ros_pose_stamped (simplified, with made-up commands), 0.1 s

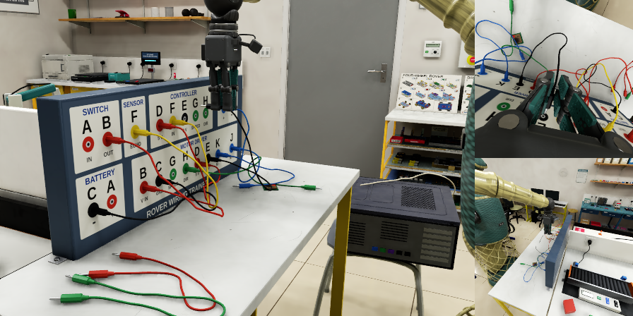R 696 -3 1100, -1 0 -100, -3 100 0, 11. Camera 224 888 1233, 42 -87 -25, -90 -44 1
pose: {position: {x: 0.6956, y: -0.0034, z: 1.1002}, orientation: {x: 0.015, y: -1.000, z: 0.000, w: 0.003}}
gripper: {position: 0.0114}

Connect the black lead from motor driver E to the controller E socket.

pose: {position: {x: 0.7137, y: 0.0005, z: 1.0811}, orientation: {x: 0.000, y: -1.000, z: -0.001, w: -0.001}}
gripper: {position: 0.0004}
